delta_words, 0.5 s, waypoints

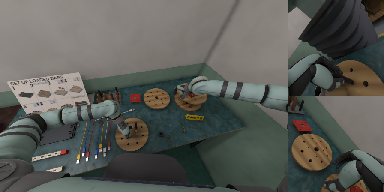R 225 491 418, 0 100 0, -29 0 96, 42, tips 13 12 105, 20 66 105, 6 67 106. L -106 585 194, 2 100 1, -72 1 70, 6, tips 13 -28 104, 20 -47 106, 5 -46 105. Base. Head 3 49. Camera 662, 0 76 65, 100 0 0

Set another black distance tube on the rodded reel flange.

R right 0 open 1t500499500i500500500m500500500 L right 0 open 5t500503500i500497500m500497500 B500500500
